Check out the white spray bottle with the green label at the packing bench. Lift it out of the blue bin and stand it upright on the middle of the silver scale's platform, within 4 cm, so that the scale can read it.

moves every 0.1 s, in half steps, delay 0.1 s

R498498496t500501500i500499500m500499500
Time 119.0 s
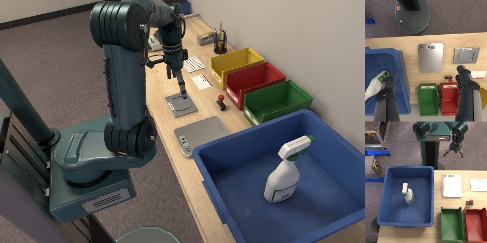C544 R481622423500600500465500594106t500437622i510562623m490562623e463548371

R504498493t500509500i500491500m500491500
R511498486501500498500t500512500i500488500m500488500
R528496472t500511499i500489499m500489499
R547494456501500496500t500508499i500490499m500490499
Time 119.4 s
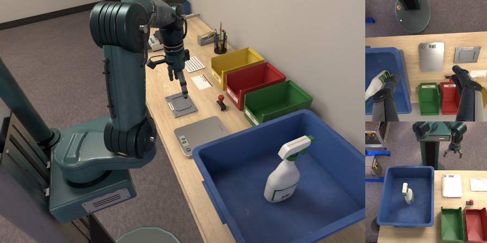C544 R483622422501600500465500594091t500446623i510552624m490552624e463548370

R564492441504500493500t500506500i500490500m500490500
R573492433503500490500t500506500i500495500m500495500
R578490430503500490500t500506500i500496500m500496500
R580490428505500488500t500498500i500497500m500497500
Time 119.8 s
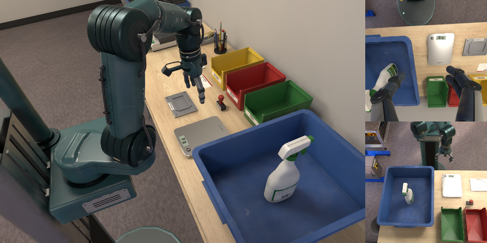C544 R498621409506600502465500594074t500454622i510543623m490543623e464548362

R580492428504500485500t500508501i500488500m500488500
R578492430504500485500t500503500i500499500m500499500
R578494430504500485500t500508500i500495500m500495500
R580496428504500485500t500499499i500505500m500505500
